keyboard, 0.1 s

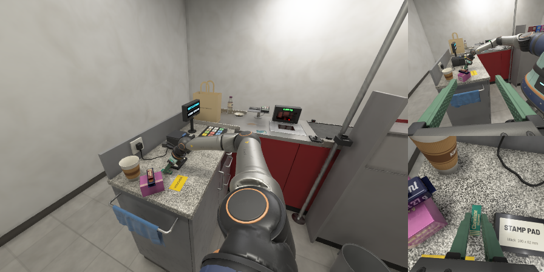R -209 508 590, -54 82 18, 32 1 95, 21. L -392 217 -27, 50 17 85, 86 2 -51, 80. Camera 529, 0 45 89, 100 0 0

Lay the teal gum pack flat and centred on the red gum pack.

R> r8 s1 x2
